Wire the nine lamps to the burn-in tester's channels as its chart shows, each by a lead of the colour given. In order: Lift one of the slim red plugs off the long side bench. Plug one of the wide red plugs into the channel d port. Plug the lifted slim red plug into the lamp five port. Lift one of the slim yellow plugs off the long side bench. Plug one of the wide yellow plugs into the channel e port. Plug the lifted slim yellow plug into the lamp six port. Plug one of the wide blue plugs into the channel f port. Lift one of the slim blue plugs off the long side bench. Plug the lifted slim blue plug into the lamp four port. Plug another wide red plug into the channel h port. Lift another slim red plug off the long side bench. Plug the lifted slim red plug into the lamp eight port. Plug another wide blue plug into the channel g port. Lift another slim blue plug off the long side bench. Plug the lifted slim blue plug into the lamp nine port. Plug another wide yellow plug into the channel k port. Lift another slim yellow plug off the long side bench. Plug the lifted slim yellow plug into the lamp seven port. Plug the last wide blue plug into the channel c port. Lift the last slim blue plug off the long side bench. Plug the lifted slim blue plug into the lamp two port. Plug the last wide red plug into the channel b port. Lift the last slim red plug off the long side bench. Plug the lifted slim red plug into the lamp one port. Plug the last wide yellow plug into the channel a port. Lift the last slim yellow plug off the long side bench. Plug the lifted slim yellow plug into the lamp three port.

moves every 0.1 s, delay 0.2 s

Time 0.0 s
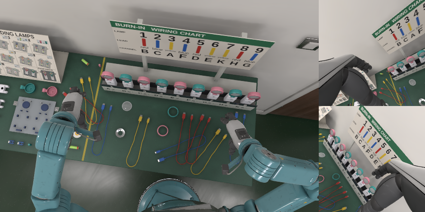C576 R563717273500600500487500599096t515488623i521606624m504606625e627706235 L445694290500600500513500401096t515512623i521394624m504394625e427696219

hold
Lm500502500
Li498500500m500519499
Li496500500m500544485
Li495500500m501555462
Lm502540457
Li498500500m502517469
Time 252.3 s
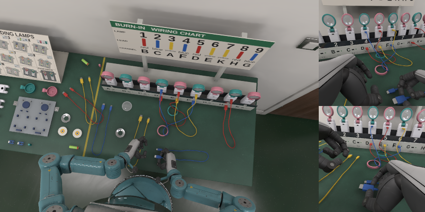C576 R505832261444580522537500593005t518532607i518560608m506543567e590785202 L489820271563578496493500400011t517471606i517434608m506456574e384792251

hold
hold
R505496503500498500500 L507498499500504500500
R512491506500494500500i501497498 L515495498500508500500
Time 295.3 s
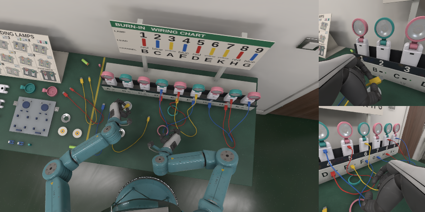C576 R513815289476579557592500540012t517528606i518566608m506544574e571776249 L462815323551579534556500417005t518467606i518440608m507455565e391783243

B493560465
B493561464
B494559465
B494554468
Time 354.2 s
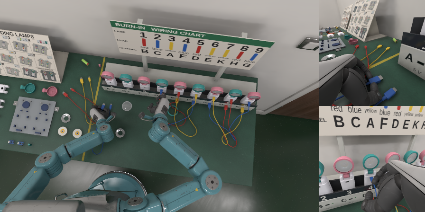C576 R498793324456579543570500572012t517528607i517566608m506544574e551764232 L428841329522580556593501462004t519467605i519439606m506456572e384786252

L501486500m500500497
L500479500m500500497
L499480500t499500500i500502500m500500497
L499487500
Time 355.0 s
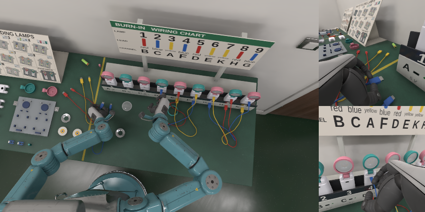C576 R499793324456579543570500572012t517528607i517566608m506544574e551764232 L428832328523580556593500462004t518467606i518439608m506456567e380785254

R493504500500502500500 L496496496500503500500t500498500i500503499
R485509500500506500500 L489491491500506500500e470502504
R472516500500512500500 L477485484500511499500m500500499e447500506
R461522501500518500500 L468479477500516499500t501497498i501504498e431498503
R452526500499521499500 L462478471500520500500t501496498i501505498m500499498e423496495
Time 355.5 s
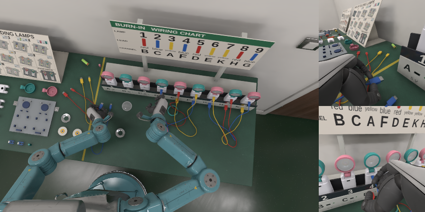C576 R496795324457579544572500569012t517528607i517566608m506544574e549769234 L426830327525580555591500458004t518467606i518440608m506456567e374785255

R448528500499523499500 L459479469500522500500t501495498m500499498e421491487
R446529500499524499500 L457489467500523500500i501506497m500500497e422488478
R446529500499524499500 L457500467500523500500t500494498m500500498e425486469
R449528501499522499500 L460508469500521499500e435485465
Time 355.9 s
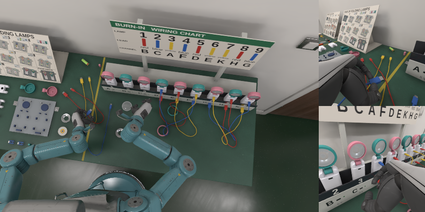C576 R478805325472580554589501545012t517528607i517566608m506544574e526789248 L412821315539579546576500435004t518467606i518440608m506455566e343783254

R452526501500521500500e422518504 L464511472500519499500i501506497m500499499e445484463
R453526501500521500500e416516493 L473510477500515499500t501494497e460486469
R452529500499521500500e418503494 L481507484500511500500
R458529500499518499500e436490502 L489505492500506500500
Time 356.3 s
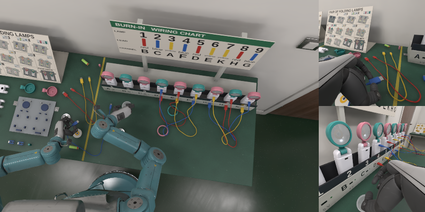C576 R454818326494580559600501510012t517528607i517566608m506544574e484800254 L394824300553579531551500414004t518467606i518440608m506455563e312776237

R469527500499513499500e457483508 L496502498t500497498i501504498
R483522500500508500500e477487507 Lt500498499i501503499m500500501
R494514500e492493504 Lm500501502
R499508500e500498502
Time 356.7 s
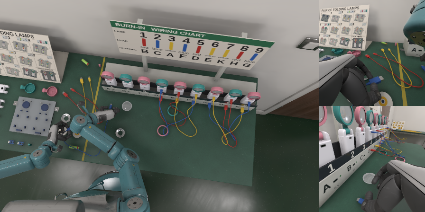C576 R439830326509581558599499486012t517528607i517566608m506544574e463795256 L390825297555579527544500410004t518467606i518440608m506455563e308774234

R500503500e501500501 Lm500501502
hold
hold
hold
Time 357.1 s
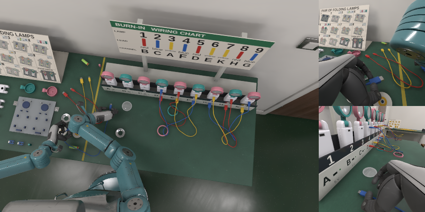C576 R438833326509581558599500484012t517528607i517566608m506544574e463794257 L390825297555579527544500410004t518467606i519440608m506456565e308774234

hold
R500504503
R501508505e499496504
R501513509e498493507
R502518512e495490508
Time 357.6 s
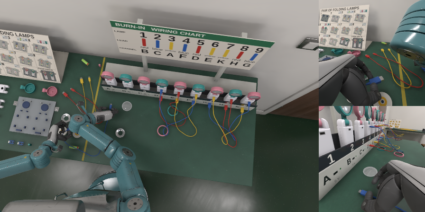C576 R438834327509581558599500485012t517528607i517566608m506544574e463793257 L390825297555579528544500410004t518467606i519440608m506456566e308774234

R502517512e494490508
R502513509e495490507
R501508506e496493505
R501506503e498496503
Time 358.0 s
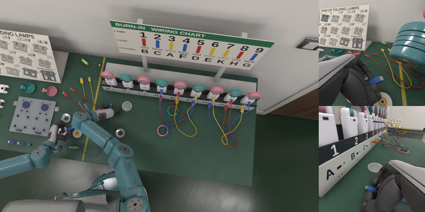C576 R439840332510580559599500484011t517528606i517566607m506544574e461789261 L390825297555579528544500410004t518467606i519440608m506456566e309774234

R501506502t500504501i500496501e499499502
Re499500501
R501506501499501500500
Ri500496500
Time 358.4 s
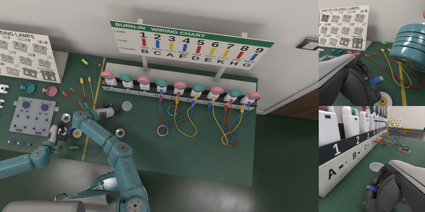C576 R439841333509580559599500484008t518531606i518564607m506543574e460788262 L390825297555579528544500410004t518467606i519440608m506456566e309774234

Rt499502500i500496500
Rt499502500i500496501
R501506500t499503500i500496501
Ri500496501
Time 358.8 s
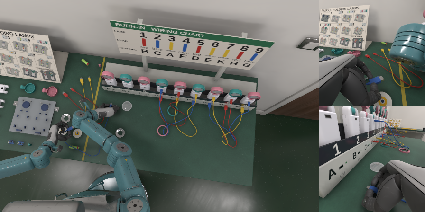C576 R439841333510581558599500484004t519533606i518561607m506543574e460787262 L390825297555579528544500410004t518467606i519440608m506456566e309774234

Rt499500501i500496501
Rt499499500i500500501
Rt499501499i500499499m500500498
Rt499503499i500498499m500500497
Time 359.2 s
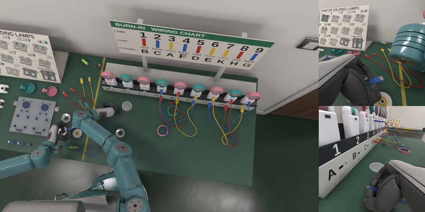C576 R439841333510581558599500483002t519534606i519558607m506543574e460787262 L390825297555579528544500410004t518467606i519440608m506456566e309774234

R500504500m500500497
R500502500m500500497
R500495500m500500497e507499504
R500486500e512496507
R501480500t500503499i500497499m500500497e513494510
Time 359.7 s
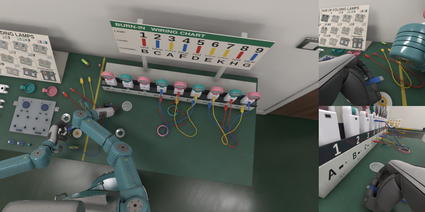C576 R439841333510581558599500484002t518534606i518558607m506544571e460787262 L390825297555579528544500410004t518467606i519440608m506456566e309774234

R500480499t500502500i500498500m500500497e511492510
R500486500e507493507
Ri500498499m500501500e503496503
R500499500t501502499i501497499m500500501
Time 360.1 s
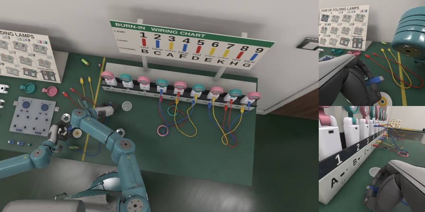C576 R439833333510581558599500484001t518535606i518558608m506544566e465785266 L390825297555579528544500410004t518467606i519440608m506456566e308774234

hold
hold
R500496498500497500500 L500496498500503500500
R501491495500495500500 L501491495500507500500t500499500i500503498m500500501
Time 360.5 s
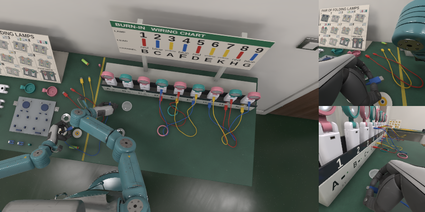C576 R439832333510581558599500484001t518534606i519557608m506544567e465784267 L390825297555579528544500410004t518467606i519440608m506456566e308774234

R503482491500491501500e528499507 L502484491500513500500
R502475487500487501500e538476522 L502478488500518500500m500500501
R504471484500485500500e542458529 L503473486499521500500m500500501
R508470483499484499500t500503499i500497498e540458524 L503471484499524500500
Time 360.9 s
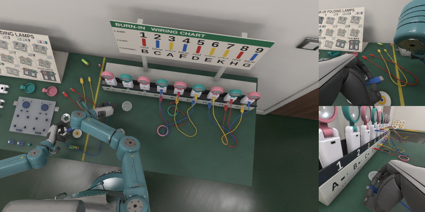C576 R439826330503581559600501494001t518534606i519557608m506544567e477781271 L390820294558579520531501405004t518467607i518440608m506456567e304767232

R508468482498482500500e537464516 L504468483500525500500t500498499
R506466480499482500500t500504498i500496498m500501499e533466511 L504467483500526500500t500497498
R506464479499483500500m500501498e529467508 L505467483499526500500i501504498m500500499
R506465480499483499500t501505498m500501497e528472504 L505468483499525500500t501496498m500500498
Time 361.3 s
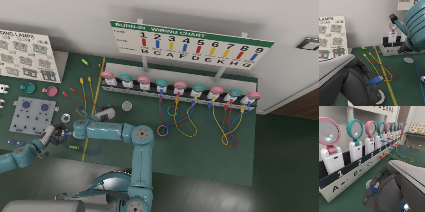C576 R441813322488581558598500519001t518534607i518557608m506544567e492765278 L392807286561579498497500400004t518468607i518440608m506456567e298753230

R505467482499483499500e527476501 L504469485500524500500m500500497
R504468484500484500500m500500498 L504470486500523500500e500474501
R504468485500484500500 L505470486499523500500m500499498e500489501
R504467486500483500500 L506469484499525500500
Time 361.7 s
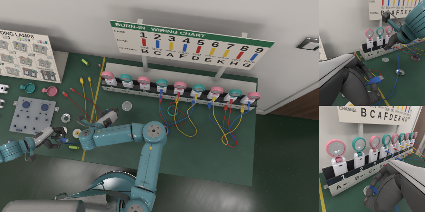C576 R443800315476581554591500541002t519535607i518557608m507545564e501757279 L393795279557579479466500406004t519467606i518440608m506456565e297740230

R500467494500484500500 L508469487500523499500
R494468509500487501500t500504498 L510472495500517499500
R487471523501489501500t500503498i501497498 L513478510499505500500
R483473535501492501500t500502499i501498499m500500502e497482502 L518484529499492500500t500497499
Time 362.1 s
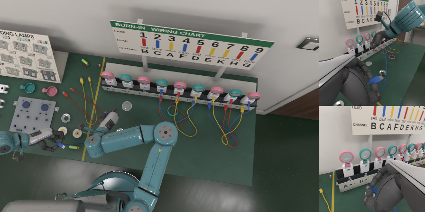C576 R443784310463581546578500563002t519535607i518557608m507545563e513746277 L396781273547579460435501424004t519467606i518440608m506455563e299736233

R484478535501494502500m500499503e493485503 L521489540499484500500t499499500i500503499m500500501
R488485525501496502500t500503499i500497498 L521492544500480500500i500502499m500501502e521478523
R494492514 L518494538501481500500i500503499m500501503e521476519
L513495526501486499500t500497499e515481512
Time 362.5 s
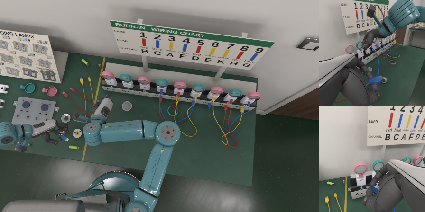C576 R436774323456579542570500571001t519534606i519557608m507544565e511740278 L404774285551579465444499417005t518467606i518440608m506455564e307730243

R499500501501500500500t500502499i501498499m500500501 L506498515500492499500i501504498
Li501503498m500500499
Ri500498499m500500501 L500500502501499500500t500498499i500502499m500499500
Rm500500501 Lm500500501
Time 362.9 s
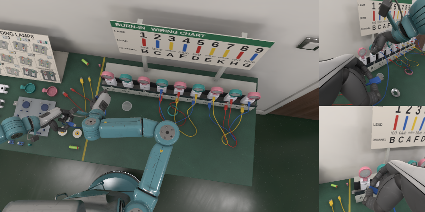C576 R435773325456579543569500572001t519534607i519557608m507544566e511740278 L409772296557578474459500409004t518467606i518440608m506456566e311725247

hold
hold
hold
B499496499
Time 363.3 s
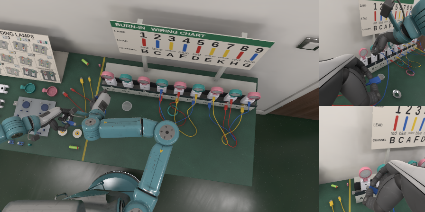C576 R435773325456579543569500572001t519534607i518557608m507544567e511740278 L409772296557579475459500409004t518467606i518440608m506456567e311725246

B497486495
B494473490
B492461486
L503500500500500501500 B489451482
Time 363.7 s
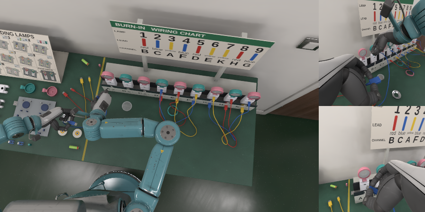C576 R438773325456579543570500572001t519534607i518557608m507544567e514740277 L411773295557578475459501409004t518467606i518440608m506456567e314725247

L501500500 B487445480
B487443479
B488444479
B489449481
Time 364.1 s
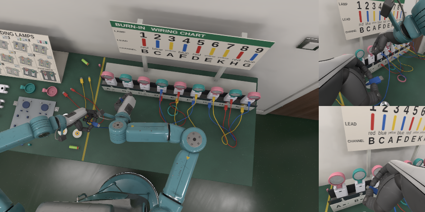C576 R472773320459579546574500567001t519534607i518557608m507544567e548740267 L443773293555579471453500412004t518467606i518440608m506456567e346724251

B490458484
B493469488
B496481493
R498500501 B498492497
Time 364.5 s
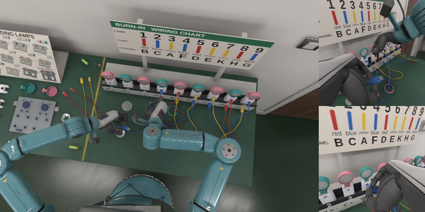C576 R502773315461579548578500563001t519534607i518557608m507544567e572740259 L472773289553579468448500414004t518467606i518440608m506456567e370724252

B499491497
B499479493
B497464487
B496452483
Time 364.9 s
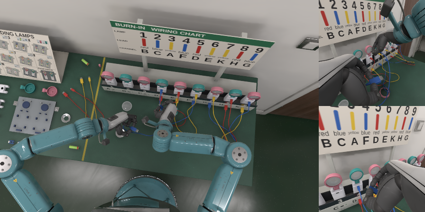C576 R508773314462579548579500562001t519534607i518557608m507544567e579740256 L477773288553579468447500415004t518467606i518440608m506456567e377724253

B495445480
B495442479
B495442480
B495445481
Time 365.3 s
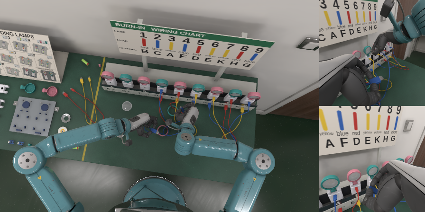C576 R538773309465579550582500557001t519534607i518557608m507544567e607740247 L506773285551579465443500418004t518467606i518440608m506456567e405724256

B496452483
B497463486
B498476491
B499490496
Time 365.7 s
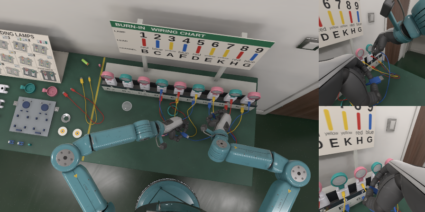C576 R569773302467579552585500553001t519534607i518557608m507544567e632740238 L536772280548579462438500422004t518467606i518440608m506456567e431724257

hold
hold
hold
hold
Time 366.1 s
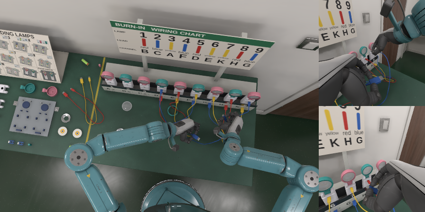C576 R574773301468579553586500552001t519534607i518557608m507544567e635740236 L541773279548579462437500422004t518467606i518440608m506456567e434724257

hold
hold
hold
hold
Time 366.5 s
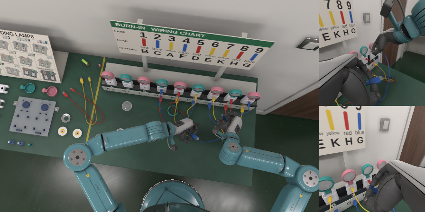C576 R574773301468579553586500552001t519534607i518557608m507544567e635740236 L541773279548579462437500422004t518467606i518440608m506456567e434724257

R498502500499500503500 L493498503500497500500
R494504500498501507500 L483496507500493500500
R489509500497502514500 L467493512500486500500
R484512500496503520500 L454491517500480500500
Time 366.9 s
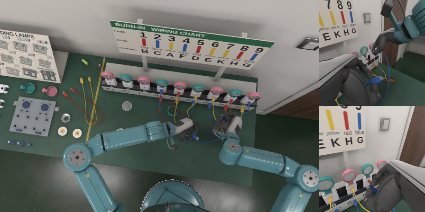C576 R574773301466578552586503551001t519534607i518557608m507544567e635741236 L539772280549579463440500420004t518467606i518440608m506456567e431724255

R482515500495503523500 L445489521500476500500e463497466
R480516501494503525500 L443490522500475501500e467501466
R480517501494504526500 L446495522499474501500t501497499e473506470
R480518500494504526500 L452502522499473501500t501497498i501503498
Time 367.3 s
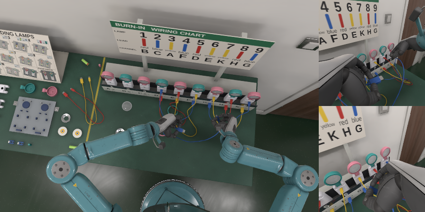C576 R566778301446568549583531547001t519534607i518557608m507544567e635749235 L519768289558579480466500406004t518467606i518440608m506456567e416723242

R480517500495503526500t500503499i501497498 L460511521500473501500i501504498m500500499
R479517500495503526500e498535490 L467520519500473501500t501496498m500499498
R479518500494503526500t500502499e493544488 L472525519500472501500m500500497
R479518500494503526500i500498499e488548485 L474527520500472501500m500499497
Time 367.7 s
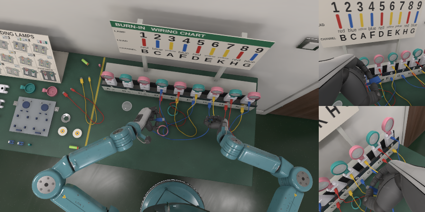C576 R556785301426547548566564539001t519534607i519557608m507544567e635762232 L500770299561579503505500400004t519467606i518440608m506456567e409728235

R479518500494504526500t500503499e485549482 L474527520500473501500
R478518500495504526500i500497499e480549479 L475527519500473501500
R478519500495504526500t500504498m500501499e476548477 L477529519500472500500
R478518500495504526500i501496498m500501498e473544475 L480533519500472500500
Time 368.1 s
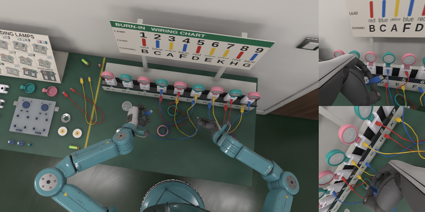C576 R548791301416524548542586530001t519534607i519557607m507544568e631777228 L490780307556579524540500408004t519467606i518440608m506455563e410731237

R477518499494504525500t500505498m500500497e475536477 L488542517500473501500
R477518499494504525500m500500497 L496550516500473501500e533530535
R476519500495503526500 L504558516500473501500e539547534
R476518500495503526500 L508562515499473500500e543558528
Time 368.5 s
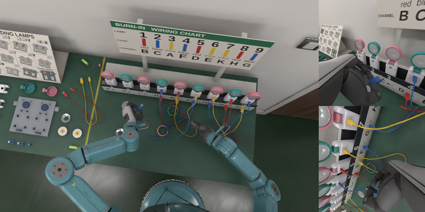C576 R536798302416492553504598520001t518535607i519557608m507544565e618798216 L481797317540579546576500435004t519467606i518440608m506455563e421739250

R478517499495504524500 L509559515500476500500e543560518
R480515498495503522500 L508553516500479501500e542556509
R484511498496502516500t501504498m500501499 L507539517500486501500e535542504
R490508499497501510500t501502499i500498499m500500501 L506526517499492500500e526528501
